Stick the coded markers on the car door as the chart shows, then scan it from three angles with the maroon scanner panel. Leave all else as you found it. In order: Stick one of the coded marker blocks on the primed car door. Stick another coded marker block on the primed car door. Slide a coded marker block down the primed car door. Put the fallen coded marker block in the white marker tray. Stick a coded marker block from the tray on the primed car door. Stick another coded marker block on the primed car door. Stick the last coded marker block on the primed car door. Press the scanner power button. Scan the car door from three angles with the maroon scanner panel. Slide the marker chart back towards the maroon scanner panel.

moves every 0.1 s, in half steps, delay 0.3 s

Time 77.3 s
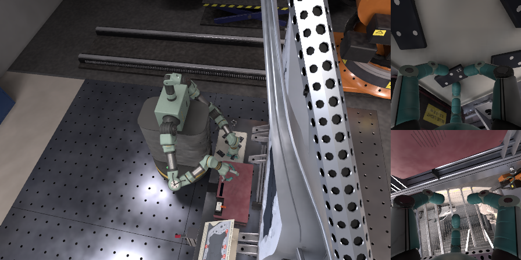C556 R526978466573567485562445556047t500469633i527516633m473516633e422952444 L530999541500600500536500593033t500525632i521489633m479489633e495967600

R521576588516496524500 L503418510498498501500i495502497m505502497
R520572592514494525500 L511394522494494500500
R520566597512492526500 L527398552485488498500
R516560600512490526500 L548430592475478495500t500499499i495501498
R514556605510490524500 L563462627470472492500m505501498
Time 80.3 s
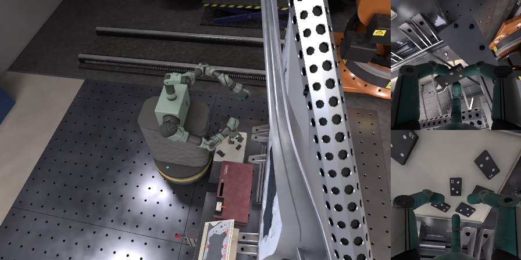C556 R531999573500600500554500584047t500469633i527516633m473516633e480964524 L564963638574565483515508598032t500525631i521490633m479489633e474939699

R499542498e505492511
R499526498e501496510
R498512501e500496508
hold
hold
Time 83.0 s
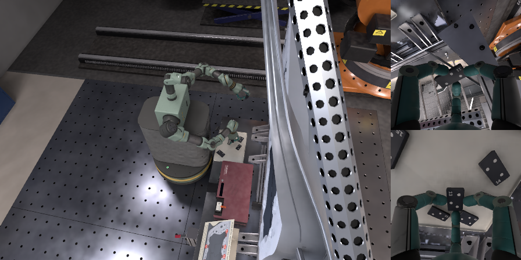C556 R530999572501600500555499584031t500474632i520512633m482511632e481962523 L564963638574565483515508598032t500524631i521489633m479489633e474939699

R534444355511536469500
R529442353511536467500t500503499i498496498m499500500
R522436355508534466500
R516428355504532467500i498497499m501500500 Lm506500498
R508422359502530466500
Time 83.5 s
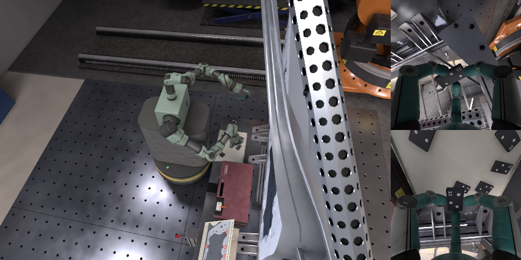C556 R536999552517598505568484572031t500473632i520512632m482510632e480961500 L564963638574565483515508598032t500524631i521489633m479489633e474939699

R501416361502528466500 Li495502498m505502498
R494412368499526465500 Lm505502497
R487406372497524463500
R483400378495522464500
R474394382494520462500
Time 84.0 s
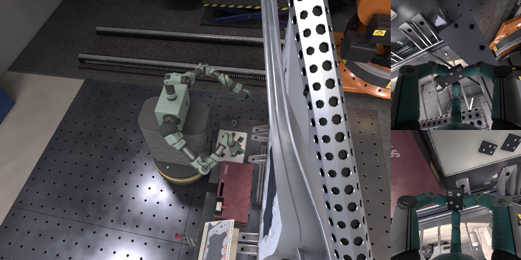C556 R540999522541591502576465555031t500474633i520512633m482511632e468958474 L564963638574565483515508598032t500524631i521489633m479489633e474939699

R467388389494518462500
R462384397492516461500i498497498m500499499
R457380402490516461500 Lm505501498
R460398425490512468500i498496498m501499499
R473434454t500504498i497496498m502499499
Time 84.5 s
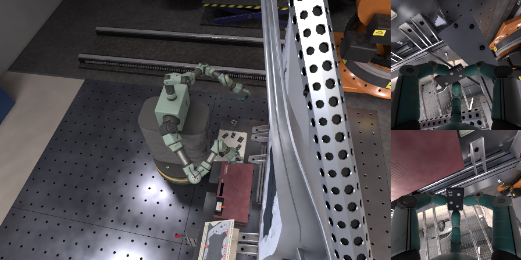C556 R536979497564577491571446545031t500474633i520512633m482511632e454951454 L564963638574565483515508598032t500525631i521490633m479489633e474939699

hold
Rt500503499i498497499m500499500 Li494501497
hold
hold
Ri498497498
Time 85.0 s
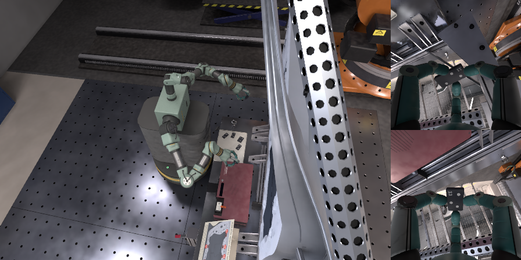C556 R530963485575564483564437544031t500474633i520512633m482510631e442944444 L564963638574565483515508599032t500525631i521490633m479489633e474939699

hold
Rm501500500
R497500499
hold
hold
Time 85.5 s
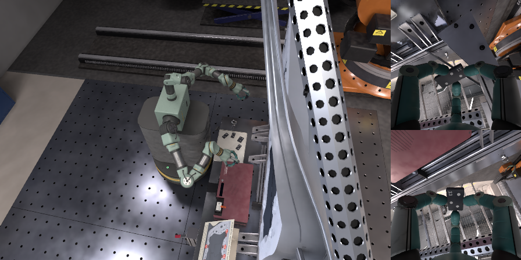C556 R530963485575564483564437544031t500474633i520512633m481510632e442944444 L564963638574565483515508598032t500525631i521490633m479489633e474939699

hold
hold
B500495500
B500485500
B500473500
B500462500
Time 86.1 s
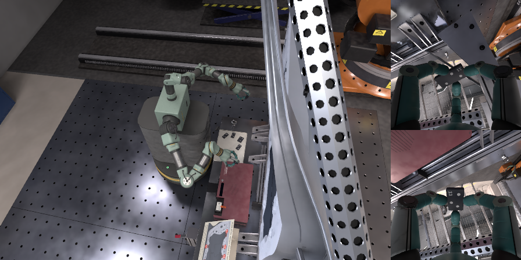C556 R530963485575564483564437544031t500474633i520512633m481510632e442944444 L564963638574565483515508599032t500525631i521490633m479489633e474939699

B500452499
R499498498 B500443499
Lm504501498 B500436499
B500431500
B500428500
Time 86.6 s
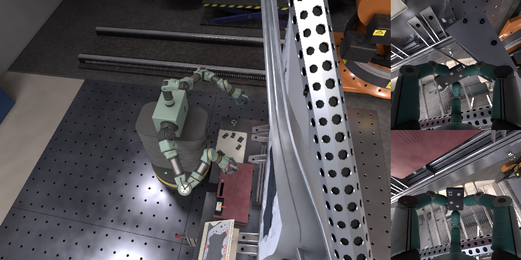C556 R527963469575564483564437544031t500474633i520512633m481510632e439944430 L561963622574565483516508598032t500525631i521490633m479489633e472939685

B500426500
Lm505501498 B500427499
B500429499
Lt500498499 B499434499
B499440500
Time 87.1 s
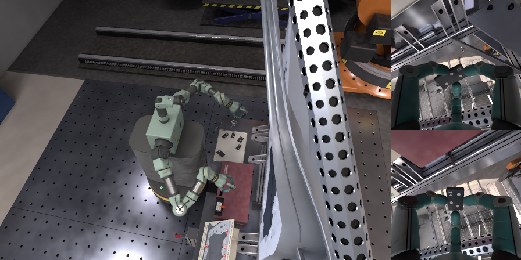C556 R519963434575564483564437544031t500474633i520512633m481510632e432944397 L553963588574565483516508598032t500525631i521489633m478489633e464939652

B500449500
B500458500
B500468499
B500479499
hold
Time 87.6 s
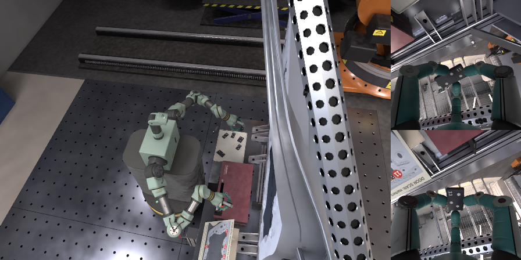C556 R512963405575564483564437544031t500474633i520512633m481510632e424944366 L546963558574565483516507598032t500524631i521489633m478489633e457939622

hold
hold
hold
hold
hold
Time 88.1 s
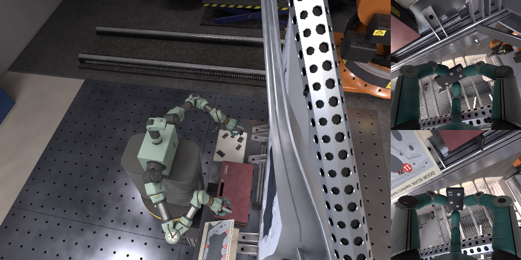C556 R510963398575564483564437544031t500474633i520512633m481510632e422944357 L545963551574565483516508598032t500524631i521489633m478489633e456939612

hold
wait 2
R498494501 L498494501
R498488501e503490501 L498486501e501492497
R498478501e501482502 L498478501e501482497
R500468500e500470500 L498468501e501472497
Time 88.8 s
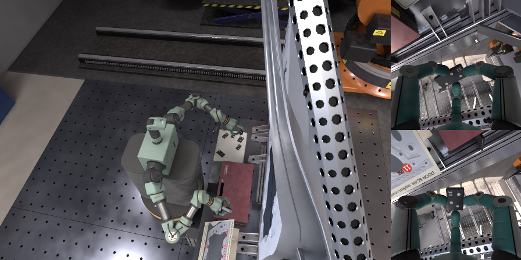C556 R510963398575564483564437544031t500474633i520512633m481510632e422944357 L545963551574565483516508598032t500524631i521489633m478489633e456939612

R497460499e500462500 L497460499e501464497
R497452499e500454500 L497452499e503456497
R497444499e502448499 L497442499e503448497
R500436500e504444501 L498434501e504444499
R500432500e506442500 L498430501e506442498
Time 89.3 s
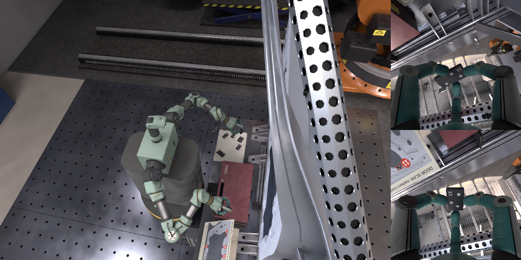C556 R510957398575564483564437544031t500474633i520512633m481510632e422938357 L545957551574565483516508598032t500524631i521489633m478489633e456933613

R498432501e506442500 L500432500e506442498
R498438501e503444501 L500438500e504444499
R498440501e503444501 L497442499e502444499
R497442499e501444502 L498442501e501446497
R497442499e502444499 L497442499e501446497
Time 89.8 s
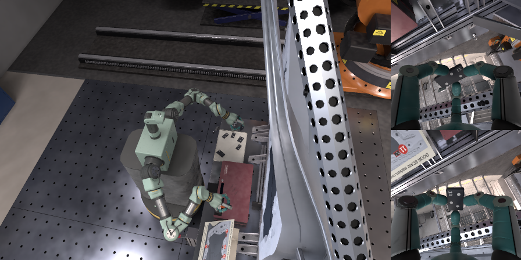C556 R511945398575564483564437544031t500474633i520512633m481510632e423928357 L545945551574565483516508598032t500524631i521489633m478489633e456923613

R497444499e500446500 L498444501e501450497
R498446501e501448502 L497448499e501450497
R498446501i498498499m501499499e501448502 L498444501e501450497
R498442501e503446501 L497442499e501448497
R498442501e503446501 L498442501e501448497
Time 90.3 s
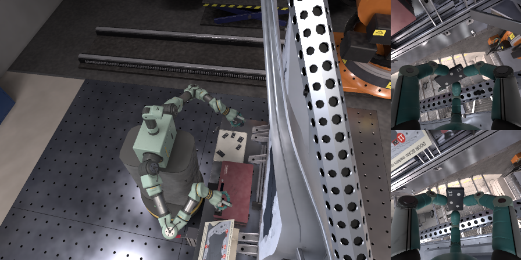C556 R510934398575564483564437544031t500474633i520512633m481510632e423916357 L545933551574565483516508598032t500524631i521489633m478489633e456911613

R497444499e501446502 L497444499e501448497
R497442499e501446502 L498442501e501446497
R497442499e502444499 L498440501e503446497
R498444501e503446501 L498444501e501448497
R498444501e503446501 L497442499e503448497
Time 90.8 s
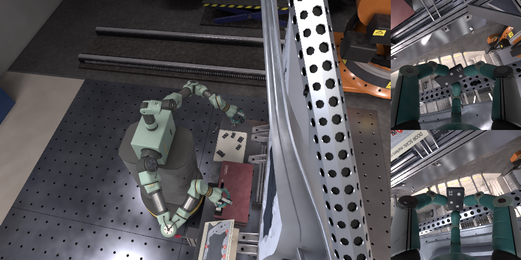C556 R510923398575564483564437544031t500474633i521512633m482509631e423905357 L545922551574565483516508598032t500524631i521489633m478489633e456900613

R498446501e501448502 L497444499e501448497
R498442501e503446501 L497442499e503448497
R497444499e503446501 L498444501e501448497
R497442499e503446501 L498442501m505500498e503448497
R497444499e503446501 L498444501e501448497
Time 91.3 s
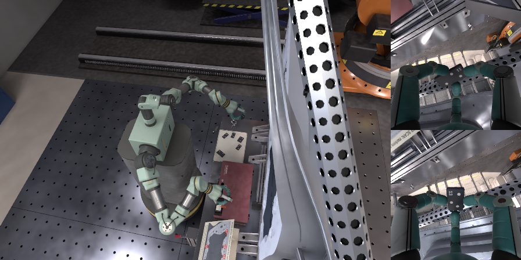C556 R510910398575564483564437544031t500474633i521512633m482509631e423892357 L545910551574565483516508598032t500524631i521489633m478489633e456886613

R498442501e503446501 L497442499e503448497
R498442501e503446501 L497442499m505501498e503448497
R498442501e503446501 L497442499e503448497
R497444499e503446501 L498442501e501448497
R497444499e501446502 L498444501e501450497
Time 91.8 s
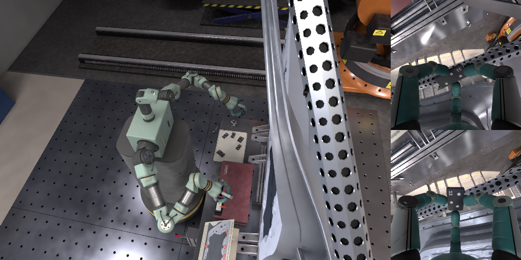C556 R510900398575564483564437544031t500474633i521512633m482509631e423883357 L545900551574565483516508598032t500524631i521489633m479489633e456877613

R497444499e501446502 L498442501e501448497
R498442501e501444502 L497442499e501448497
R498438501e503442501 L497438499e503444497
R498440501e503442501 L496440499e503444497
R497440499e503444501 L496440501e501446497
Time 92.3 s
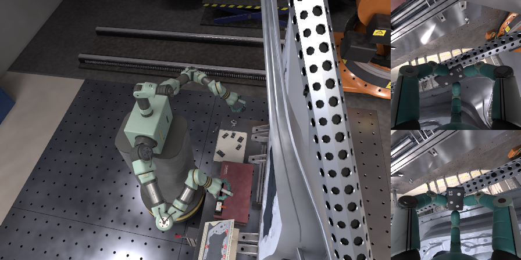C556 R510889398575564483564437544031t500474633i521512633m482509631e423871357 L545888551574565483516508598032t500524631i521489633m479489633e456866613

R497444499e503446501 L496442501e501448497
R497446499e501448502 L498446501e501450497
R498454501e499450503 L497452499e501454496
R498462501e497458503 L497462499e501462496
R498472501e499470503 L497472499e501472496
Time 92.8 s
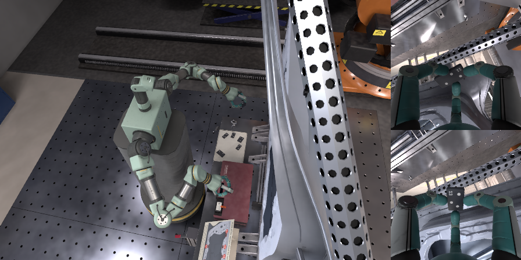C556 R511877398575564483564437544031t500474633i521512633m482509631e423860357 L545877551574565483516508598032t500524631i521489633m479489633e456854613

R497482499e501482502 L498482501
hold
hold
L497494499
hold
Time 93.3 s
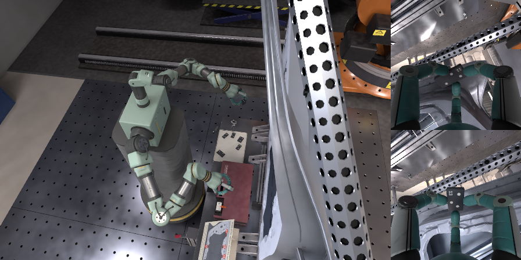C556 R511871398575564483564437544031t500474633i521512633m482509631e422851357 L545870551574565483516508598032t500524631i521489633m479489633e455846613

R496494501
hold
R500492500 L500492500
R525466494505506494500 L527466492496496495500
R557430488512512486500 L561428481492494488500
R569390487519518479500 L570386470488490481500
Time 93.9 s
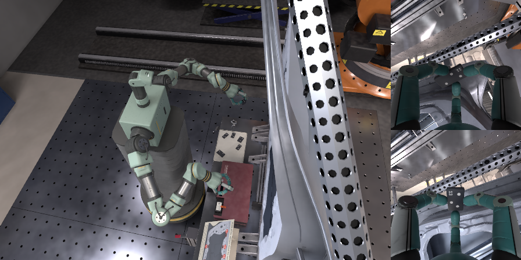C556 R511871398575564483564437544031t500474633i521512633m482509631e422851357 L545870551574565483516508598032t500524631i521489633m479489633e455846613

R559366488524520476500 L552358465488490474500
R529350493523520474500 L516342464488492474500e559482469
R503342497525520471500 L489334464488496474500e555470475
R487340498523518472500 L474332464491498478500e559460475
R482340497523518474500 L473332460492498480500
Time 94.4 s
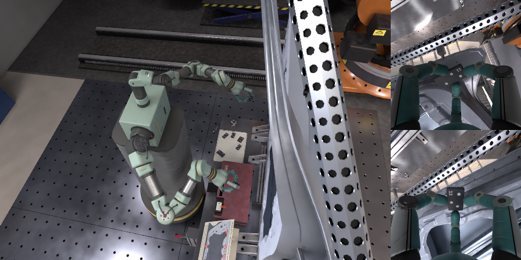C556 R522854396579558482561427530031t500474633i520512633m482509631e432846359 L556852546581556483512513598032t500524631i521489633m479489633e467846606

R486342496522518476500 L477336455494500481500
R490342495522516476500 L483336451497500482500
R494342494522516476500 L485338450498502482500
R493342490521514474500 L485336450498502482500e581412437
R493342490523514474500 L485336450498502482500e574404435
